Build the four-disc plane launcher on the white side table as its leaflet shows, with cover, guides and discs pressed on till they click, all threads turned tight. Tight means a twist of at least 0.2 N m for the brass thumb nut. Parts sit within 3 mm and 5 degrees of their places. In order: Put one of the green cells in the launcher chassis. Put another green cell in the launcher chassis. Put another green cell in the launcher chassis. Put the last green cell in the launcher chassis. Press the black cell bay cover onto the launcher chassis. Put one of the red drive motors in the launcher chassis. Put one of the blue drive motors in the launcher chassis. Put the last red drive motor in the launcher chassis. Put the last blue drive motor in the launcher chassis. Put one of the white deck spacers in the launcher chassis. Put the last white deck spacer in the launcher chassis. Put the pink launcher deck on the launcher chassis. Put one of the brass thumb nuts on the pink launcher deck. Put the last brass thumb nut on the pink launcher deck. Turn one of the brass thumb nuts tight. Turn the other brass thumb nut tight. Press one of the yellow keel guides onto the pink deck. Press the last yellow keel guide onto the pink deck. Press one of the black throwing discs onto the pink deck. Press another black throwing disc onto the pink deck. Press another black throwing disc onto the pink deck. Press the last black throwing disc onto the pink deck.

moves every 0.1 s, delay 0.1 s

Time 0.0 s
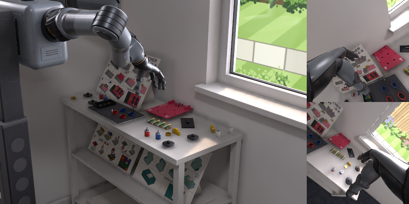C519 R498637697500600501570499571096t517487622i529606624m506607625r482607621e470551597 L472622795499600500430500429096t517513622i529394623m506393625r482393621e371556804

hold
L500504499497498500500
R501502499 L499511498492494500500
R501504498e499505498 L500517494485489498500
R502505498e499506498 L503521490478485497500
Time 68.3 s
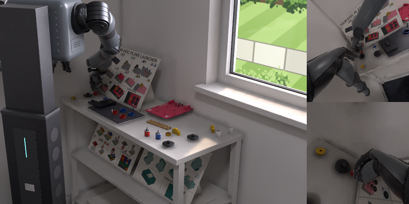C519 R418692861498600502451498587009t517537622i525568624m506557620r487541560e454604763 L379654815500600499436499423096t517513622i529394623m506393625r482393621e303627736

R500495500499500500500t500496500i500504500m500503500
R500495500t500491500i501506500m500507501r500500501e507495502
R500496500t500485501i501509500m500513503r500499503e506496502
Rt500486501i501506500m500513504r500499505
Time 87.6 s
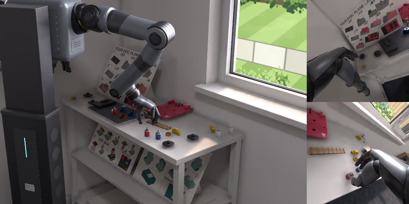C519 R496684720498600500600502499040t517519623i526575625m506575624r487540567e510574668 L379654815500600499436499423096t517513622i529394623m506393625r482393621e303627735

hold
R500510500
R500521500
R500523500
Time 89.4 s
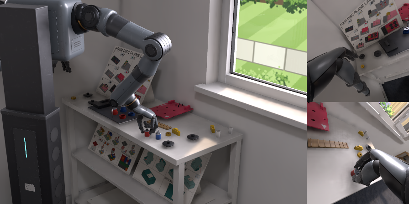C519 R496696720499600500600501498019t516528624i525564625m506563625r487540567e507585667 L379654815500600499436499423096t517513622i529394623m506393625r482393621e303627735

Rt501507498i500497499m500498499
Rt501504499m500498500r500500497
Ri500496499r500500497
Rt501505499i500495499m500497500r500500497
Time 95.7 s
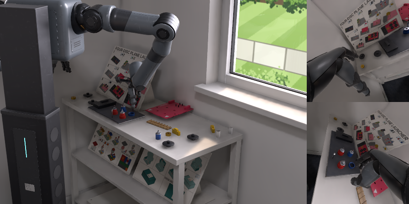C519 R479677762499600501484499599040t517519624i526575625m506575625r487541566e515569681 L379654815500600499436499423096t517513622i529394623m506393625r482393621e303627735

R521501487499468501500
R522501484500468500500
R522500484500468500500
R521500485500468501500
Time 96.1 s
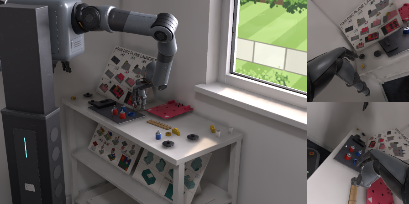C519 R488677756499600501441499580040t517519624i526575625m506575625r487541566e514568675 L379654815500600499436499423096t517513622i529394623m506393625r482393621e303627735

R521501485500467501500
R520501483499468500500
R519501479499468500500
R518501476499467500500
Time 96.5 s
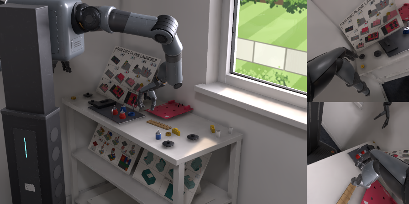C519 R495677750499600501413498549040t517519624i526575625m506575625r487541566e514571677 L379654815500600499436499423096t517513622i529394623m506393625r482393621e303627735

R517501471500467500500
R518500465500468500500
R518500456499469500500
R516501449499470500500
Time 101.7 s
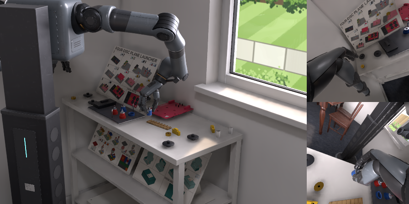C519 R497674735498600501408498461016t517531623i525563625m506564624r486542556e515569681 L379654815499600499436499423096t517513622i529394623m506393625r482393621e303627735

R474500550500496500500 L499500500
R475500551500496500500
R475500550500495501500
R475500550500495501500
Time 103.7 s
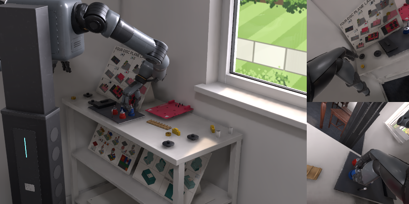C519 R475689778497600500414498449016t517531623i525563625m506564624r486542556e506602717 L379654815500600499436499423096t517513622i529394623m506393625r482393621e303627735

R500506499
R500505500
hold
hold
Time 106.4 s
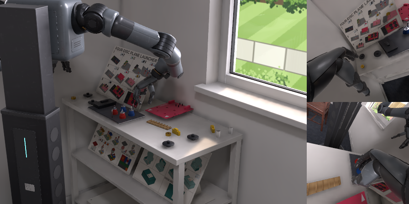C519 R494677767497600501400497496029t517524623i526569625m506570624r487540567e513590695 L380654815500600499436499423096t517513622i529394623m506393625r482393621e303627735

R541500476500531500500 L499500501
R542500476500531499500 L499500500
R543501475500531499500
R542501475500531500500
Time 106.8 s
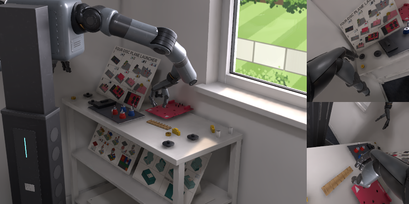C519 R512677757498600501409497542030t517523623i526570625m506570624r487540567e513582681 L379654815500600499436499423096t517513622i529394623m506393625r482393621e303627735

R542501475500531500500e492493475
R541500476500531499500
R541500475500531499500 L500500500
R541501476500531500500
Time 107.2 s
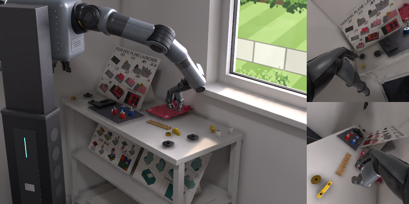C519 R531677746498600502438498578030t517523623i526570625m506570624r487540567e510578671 L379654815500600499436499423096t517513622i529394623m506393625r482393621e303626735

R542501476500531500500
R542500476500531499500
R542500475500531499500
R541501476500531499500 L500500500
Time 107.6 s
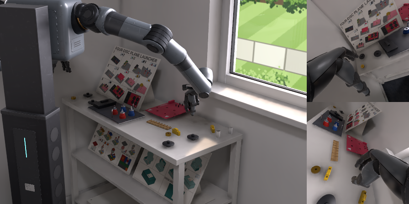C519 R549677735498600502480498598030t517523623i526570625m506570624r487540567e507577664 L379654815500600499436499423096t517513622i529394623m506393625r482393621e303626735

R540502477500531499500
R541503476499531500500
R539507478500529500500
R534511481500526499500
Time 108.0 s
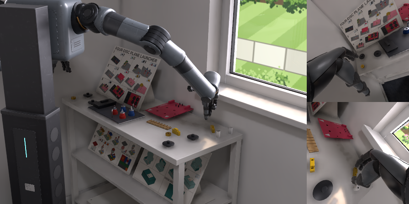C519 R567678724498600502527499596030t517523623i526570625m506570624r487540567e505578661 L379654815500600499436499423096t517513622i529394623m506393625r482393621e303626735

R522517487500517499500
R511519495500508499500
R503513501
R500505502
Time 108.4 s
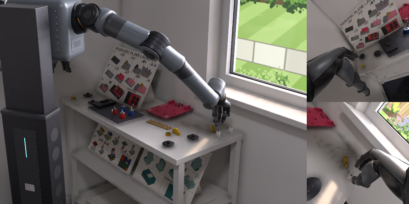C519 R578684718499600502551499586030t517523623i526570625m506570624r487540567e505584663 L379654815500600500436499423096t517513622i529394623m506393625r482393621e303627735

R499501501499500500500
L499500500
hold
hold
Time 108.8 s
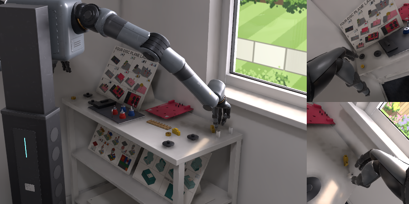C519 R578685718499600501552499586030t517523623i526570625m506570624r487540567e505585664 L379654815500600499436499423096t517513622i529394623m506393625r482393621e303626735

R500500499 L501500500
R500505499
R500515500 L500500500
R499522501
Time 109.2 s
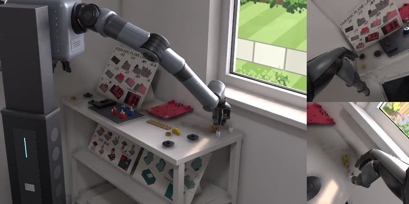C519 R578687718499600501551499586030t517523623i526570625m506570624r487540567e505586664 L379654815500600499436499423096t517513622i529394623m506393625r482393621e303627735

R500521501
R500516500
R500512500
R499508500
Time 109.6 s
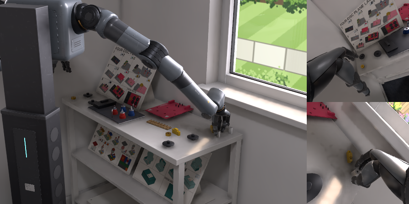C519 R578695718499600502551499586030t517523623i526570625m506570624r487540567e504594669 L379654815500600499436499423096t517513622i529394623m506393625r482393621e303627735

hold
R500500500
Rt500502500i500497500m500498500
Rt500508500i499491500m500492500
Rt500511500i499488500m500489500
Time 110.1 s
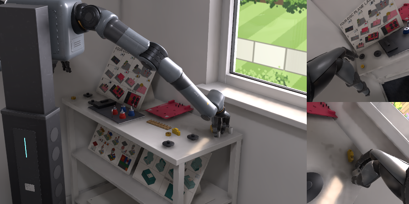C519 R577697718499600501551499586030t517523623i526570625m506570624r487540567e503596670 L379654815500600499436499423096t517513622i529394623m506393625r482393621e303627735

Rt500511500i499494500m500490500
Rt500503500i500495500m500495500
Rt500499500m500500499
Rt500503499i500496499m500499499r500500499
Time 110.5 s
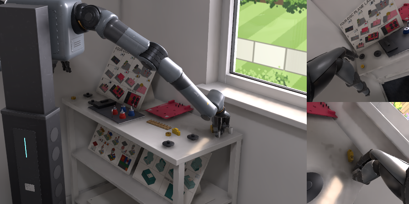C519 R577697718499600501551499586012t517532624i525560625m506560625r487540567e503596670 L379654815500600499436499423096t517513622i529394623m506393625r482393621e303627735

Rt501506498m500498499r500500497
Ri500497499
Rt501505499r500500497
Rr500500497
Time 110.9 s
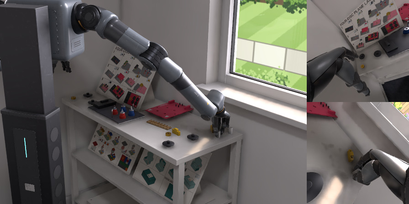C519 R577697718499600501551499586011t517532623i525559625m506560624r487540564e503596670 L379654815500600499436499423096t517513622i529394623m506393625r482393621e303627735

hold
Rr500501498
R500499500
R500495500
R500489499
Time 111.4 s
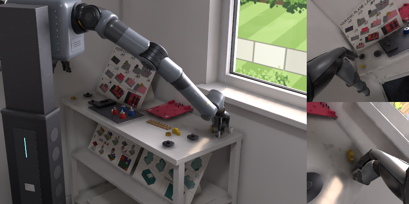C519 R577697718499600501551499586011t517532623i525559625m506560624r487541561e503596670 L379654815500600499436499423096t517513622i529394623m506393625r482393621e303627735

R500478499
R499468500
R491460506500495500500
R480459514500489500500
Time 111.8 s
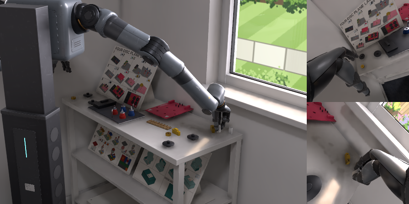C519 R578688718499600501552499586011t517532623i525559625m506560624r487541561e505587665 L379654815500600499436499423096t517513622i529394623m506393625r482393621e303627735

R466472525500481501500m500497499r500501499e501473490 L499500500
R456487533500476501500t501506498i500496499
R452496535500473501500m500496499r500501498
R451499535501472501500m500497499
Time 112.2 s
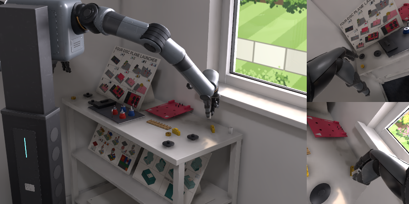C519 R567676725499600501533499594011t517532623i525559625m506560624r487542560e506575660 L379654815500600499436499423096t517513622i529394623m506393625r482393621e303627736

R451500535501472501500
R451500535500473500500r500500499
R451500535500473500500 L500500500
R451500535500473501500
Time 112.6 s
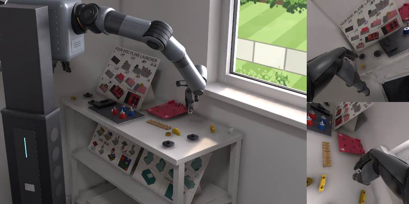C519 R547675741499600501494499600010t517532623i525558625m506559624r487542559e508573664 L379654815499600499436499423096t517513622i529394623m506393625r482393621e303627735

R452499534500473501500
R452499534500473501500
R451500535501473501500
R451500535501473501500
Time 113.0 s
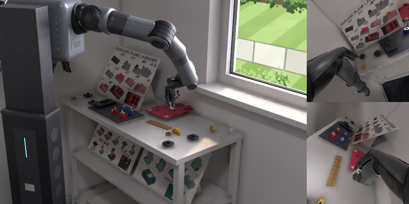C519 R525675756499600501455499589010t517532623i525558625m506559624r487542558e512575673 L379654815499600500436499423096t517513622i529394623m506393625r482393621e303627736

R452499535500473500500
R452499535500473500500
R451499536500473500500
R451500535500473501500
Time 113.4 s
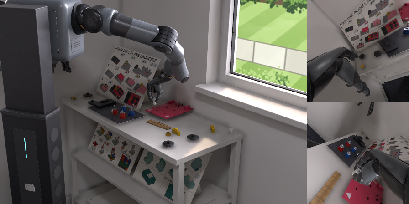C519 R504675771499600501423499564010t517532623i525558625m506559624r487542558e514583686 L379654815499600500436499423096t517513622i529394623m506393625r482393621e303627736

R454500533500475501500
R458502530500477500500
R469504522500483500500
R481506513500489500500
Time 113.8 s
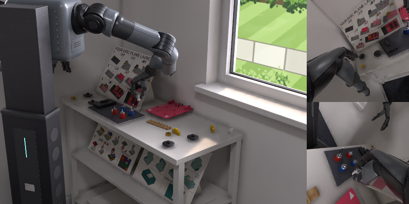C519 R481675787498600501403498526010t517532623i525558625m506559624r487542558e513592705 L379654815499600500436499423096t517513622i529394623m506393625r482393621e303627736

R491505505
Rt500504499i500497499m500498499
Rr500500501
hold
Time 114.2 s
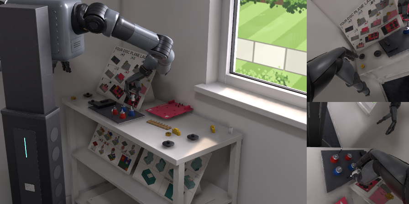C519 R476677790499600501401499516010t517532623i525558625m506559624r487542558e511595711 L379654815500600499436499423096t517513622i529394623m506393625r482393621e303627735

R500501501500500500500r500499502
R500506501
R499511500500500499500
R499511500
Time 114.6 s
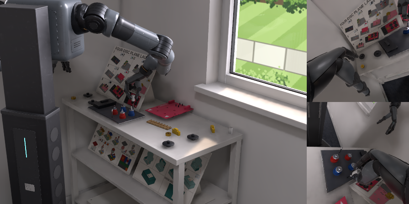C519 R476678790499600501401498516010t517532623i525558625m506559624r487541560e511596711 L379654815500600499436499423096t517513622i529394623m506393625r482393621e303627736

R499508500
R500506500
R500506500
hold
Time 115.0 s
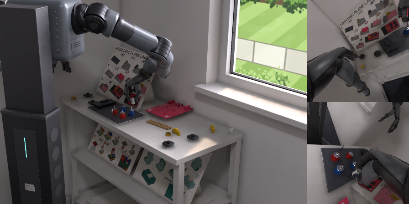C519 R476682790499600501401499516010t517532623i524558625m506559624r487541560e510598712 L379654815500600499436499423096t517513622i529394623m506393625r482393621e303627736

R500501500
hold
hold
R500510500
R500520500
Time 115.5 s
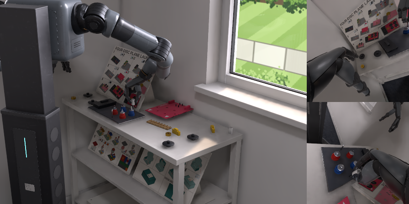C519 R476683790499600501401499516010t517532623i525558625m506559624r487541560e509598712 L379654815500600499436499423096t517513622i529394623m506393625r482393621e303627736

R500522500
R500517500
R500512499
R500507499
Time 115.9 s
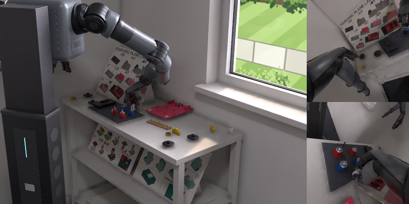C519 R476691791499600501401499516010t517532623i524558625m506559624r487541560e506602714 L379654815500600499436499423096t517513622i529394623m506393625r482393621e303627736

hold
hold
hold
R500501500
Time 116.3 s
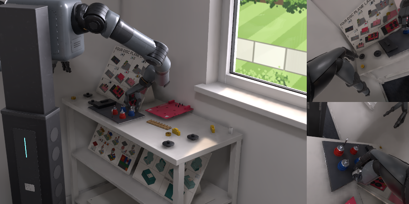C519 R476693790499600501401499516010t516532623i524558625m506559624r487541560e506603714 L379654815500600499436499423096t517513622i529394623m506393625r482393621e303627736

Rt501502500i500499500m500499500
Rt500501500i500501500m500500501
Rt500499500m500501500
Rt500499500i500502500m500502500
Rt500498500i500502500m500503499
